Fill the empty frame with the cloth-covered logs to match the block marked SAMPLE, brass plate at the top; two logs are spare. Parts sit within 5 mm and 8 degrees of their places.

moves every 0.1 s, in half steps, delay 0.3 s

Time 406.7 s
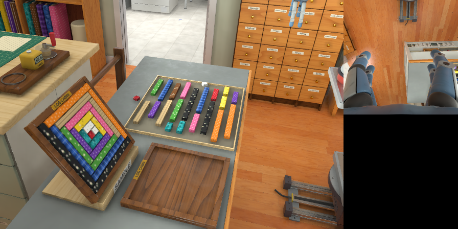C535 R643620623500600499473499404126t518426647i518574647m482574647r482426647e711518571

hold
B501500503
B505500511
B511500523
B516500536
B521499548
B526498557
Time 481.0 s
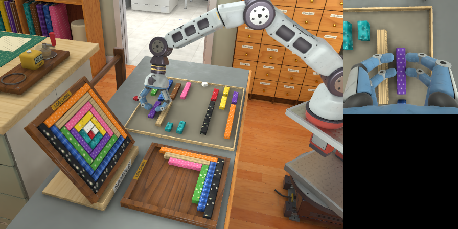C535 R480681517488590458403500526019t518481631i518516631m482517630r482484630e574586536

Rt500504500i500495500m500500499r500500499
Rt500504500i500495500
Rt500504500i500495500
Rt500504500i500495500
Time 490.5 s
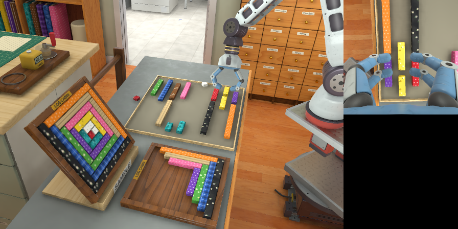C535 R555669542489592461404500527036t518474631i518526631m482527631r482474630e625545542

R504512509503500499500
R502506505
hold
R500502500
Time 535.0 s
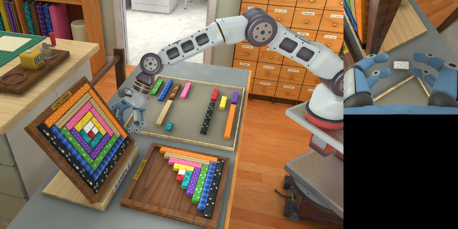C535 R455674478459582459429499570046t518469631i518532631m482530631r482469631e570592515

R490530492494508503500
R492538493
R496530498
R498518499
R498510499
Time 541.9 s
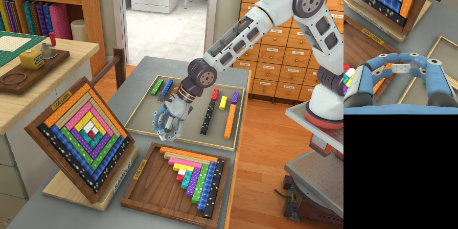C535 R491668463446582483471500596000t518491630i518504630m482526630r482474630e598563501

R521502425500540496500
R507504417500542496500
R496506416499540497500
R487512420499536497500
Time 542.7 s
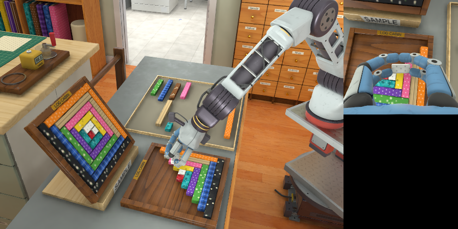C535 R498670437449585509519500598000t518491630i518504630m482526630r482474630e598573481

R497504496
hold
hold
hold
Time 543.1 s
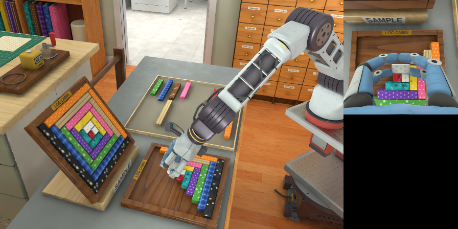C535 R496672431450586514528500596000t518491630i518504630m482526630r482474630e595579476

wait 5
R500498500
hold
hold
hold
hold
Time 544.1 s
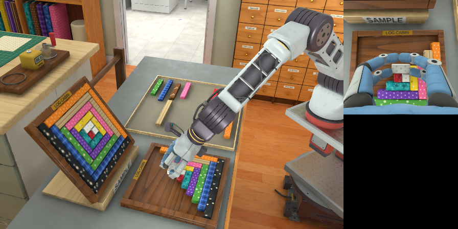C535 R496672431450586514527500596000t518491630i518504630m482526630r482474630e595579475

R501510498
R502518496501500498500
R504524497
R503520499
R504514500
R505508503
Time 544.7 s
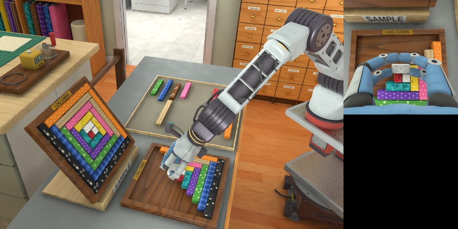C535 R496674431451586514527500596000t518491630i518504630m482526630r482474630e595580475

R507504504
R507504504
hold
hold
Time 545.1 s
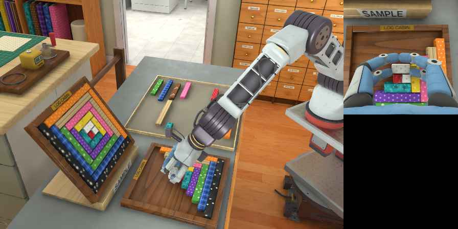C535 R497677431451586514528500596000t518491630i518504630m482526630r482474630e595581474

hold
hold
hold
hold
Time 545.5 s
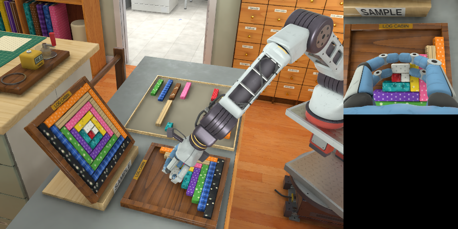C535 R498677431451586514528500596000t518491630i518504630m482526630r482473630e595580475

hold
R501502503t500498500i500502500m500498500r500503500
R501500503t500489501i500514501m500502500r500499500
R501496503t500481501i500522501m500505501r500497500
R499488502t500482501i500524501r500496500
R498478504500496500500i500516500m500504500r500497500
R497470514500488500500
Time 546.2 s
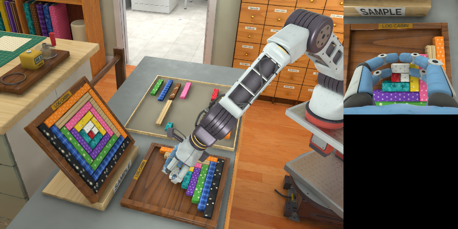C535 R498678431451586514528500596011t518484631i518511630m482526630r482472631e595580475

R496468528498478499500
R497472539498470499500t500500499
R496480545499464497500
R494486549501462498500
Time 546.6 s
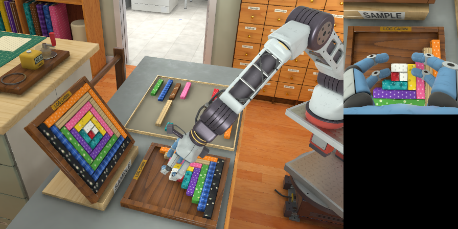C535 R498674432450586513524500597044t518469632i518530631m482531631r482469631e596578477

R494492549501462498500
R495494547499462497500
R495496547499462497500
R494498549501462498500
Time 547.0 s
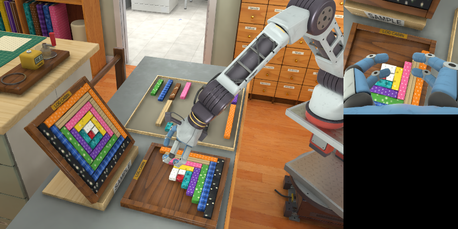C535 R496669441450587501501500600046t518469631i518531631m482531630r482469631e598570486

R495498550501462498500
R495500550502462496500
R496500548502462496500
R496500548501462498500
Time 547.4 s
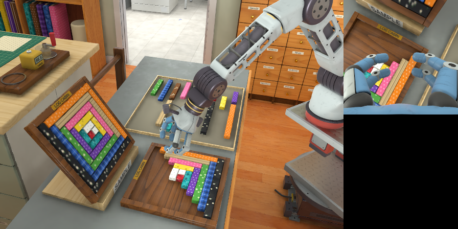C535 R495668451453587486471500596046t518469631i518531631m482531630r482469631e598565497

R496500548501460498500
R498502549503460499500
R496502548504460497500
R498502549502462496500
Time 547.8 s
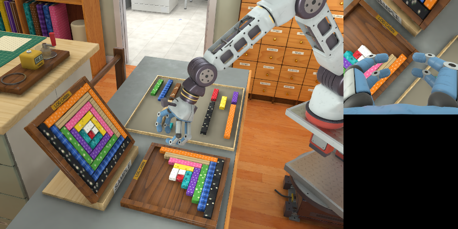C535 R495668459459588476450500586046t518469631i518531631m482531630r482469631e596564503

R498504549501462498500
R498504549501462498500
R498506549501460498500
R498508549503460499500
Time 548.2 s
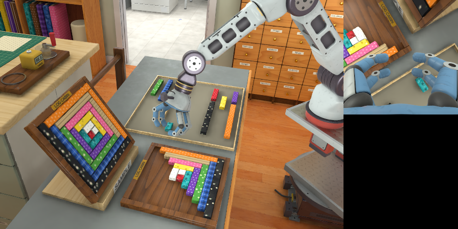C535 R494669469468589467428500569046t518469631i518531631m482531630r482469631e593565510

R500508550503462499500
R498512545503468499500
R499516538501472498500
R500516525501480498500
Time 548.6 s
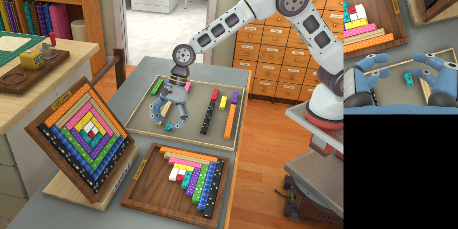C535 R494670479478589460412500547046t518469631i518531631m482531630r482469631e589567516

R499514515501488498500
R499510506
R501506503
hold
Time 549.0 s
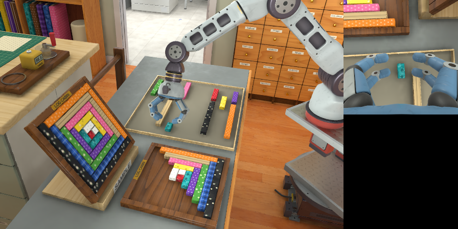C535 R494672487487590457404500529046t518469631i518531631m482531630r482469631e585571521

hold
hold
hold
hold
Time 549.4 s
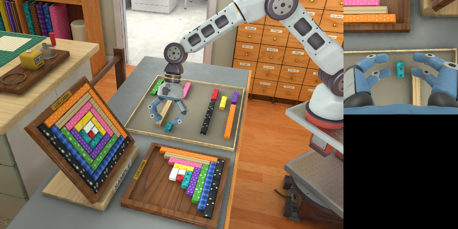C535 R494674487488590458404500527046t518469631i518531631m482531630r482469631e584572521

R504514502500498500500t500505500i500496500m500497500r500504500
R504528505t500506500i500495500m500495500r500505500
R503536504t500505500i500495500r500505500
R502528501t500503500i500495500m500495500r500505500
R500518500t500502500i500495500m500495500r500505500
R500508500t500502500i500495500m500495500r500505500
Rt500502500i500495500m500495500r500505500
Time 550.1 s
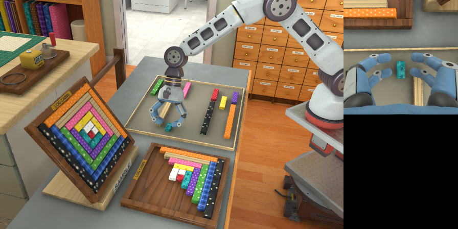C535 R495679488489590457403500526035t518475631i518526631m482527630r482474631e582574521

Rt500503500i500495500m500495500r500505500
Rt500503500i500495500m500495500r500505500
Rt500504500i500495500m500495500r500505500
Rt500504500i500495500m500495500r500505500
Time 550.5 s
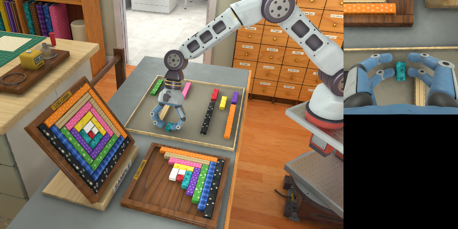C535 R495681488489590457403500526027t518477631i518520631m482521630r482480631e582574521

Rt500504500i500495500m500495500r500505500
Rt500504500i500495500m500501500r500501500
Rt500504500i500495500m500500499
Rt500504500i500495500m500500499r500500499
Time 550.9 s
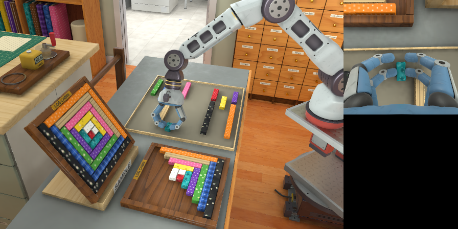C535 R495681488489590457403500526017t518482631i518515631m482516631r482484631e582574521

R500500500t500504500i500495500
Rt500504500i500495500
Rt500504500
Rt500504500
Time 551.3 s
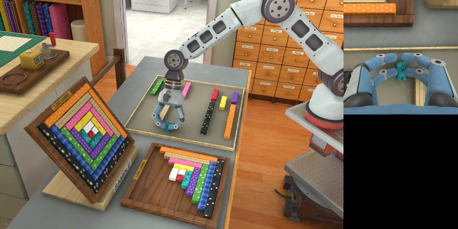C535 R495681488489590457403500526005t518487631i518508631m482517631r482485631e582574521

Rt500504500
Rt500504499
Rt500500499i500497499m500499500r500502500
Rt500501498i500495497m500496498r500504498
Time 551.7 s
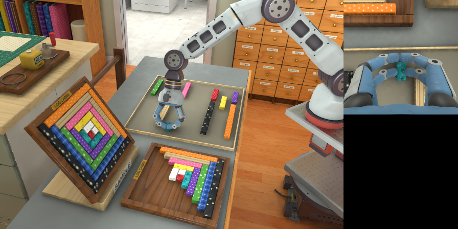C535 R495681488489590457403500526000t518491631i518505631m482517631r482484631e582574521

hold
Rr500504498
Ri500496498
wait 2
R500492500
R500480500
R500464488500508500500i500497498
R498454474500516500500
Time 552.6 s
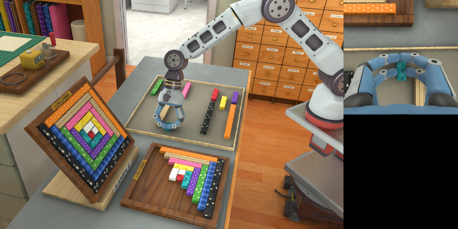C535 R495681488489590457403500526000t518492631i518504631m482517631r482485631e582574521

R499458456500526500500t500501499
R498470446500534500500
R499482440500538500500
R498486442501540503500
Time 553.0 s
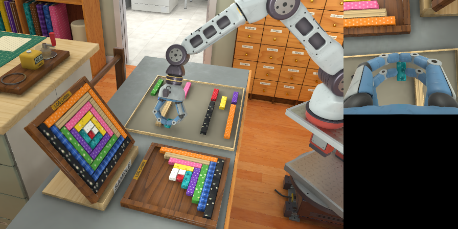C535 R494673485486590458406500533000t518492631i518504631m482517631r482485631e585571520

R499492440499540502500
R497494439499538502500
R498498442500538500500
R499498440500540500500
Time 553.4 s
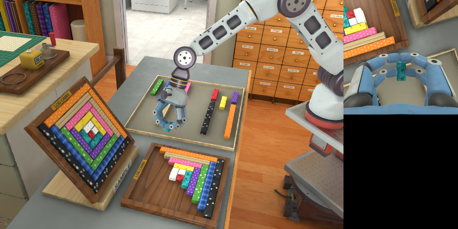C535 R494670473475590464418500557000t518491631i518504631m482517631r482485631e590567514

R501500441500540500500
R501500441499538502500i500498498
R501500441499538502500
R499498440499540502500
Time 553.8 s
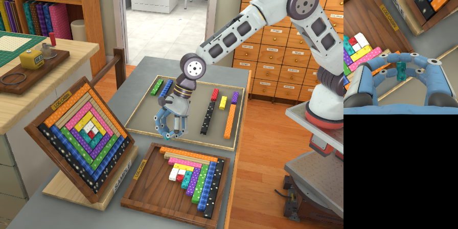C535 R494669460465590474439500579000t518491631i518504631m482517631r482485631e593566504

R499498440500540500500
R500500443500540500500t500501499
R501502444500540500500
R501500444499540502500
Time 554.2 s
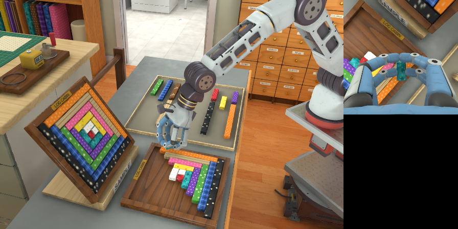C535 R493669450460590483460500592000t518491630i518504630m482517631r482485631e594568497

R502502442499540502500
R502502442499540502500
R502506442500540500500
R502506442500540500500
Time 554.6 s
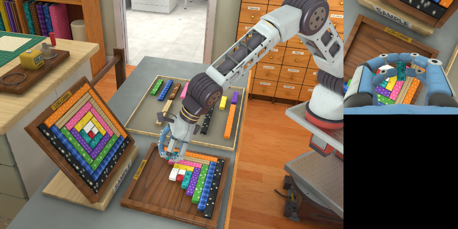C535 R494669438456590494486500599000t518491630i518504630m482517631r482485631e594572488

R502508446500536500500
R503512454500530500500
R501514469500522500500
R501514482500514500500
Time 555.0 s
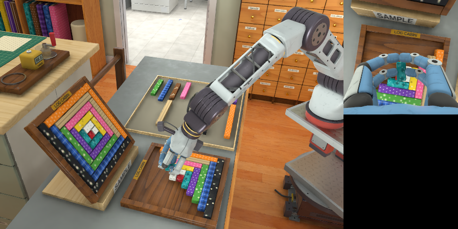C535 R495670426457590508517499599000t518491630i518504630m482517631r482485631e593582475

R500508491499508502500
R501506494
R501502498500500500500
R500502500
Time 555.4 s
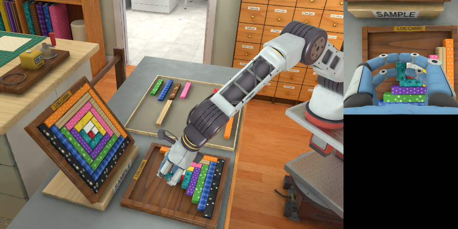C535 R495673421458590513528499596000t518491630i518504630m482517631r482485631e592588471

hold
hold
hold
hold
R501506503498500499500
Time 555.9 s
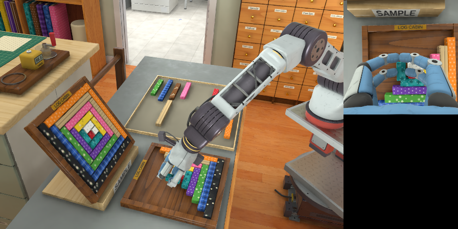C535 R495673421458590513529500596000t518491630i518504630m482517631r482485631e591589470

R503512506
R502518508
R502520505
R503516504
R505510503
R507504504
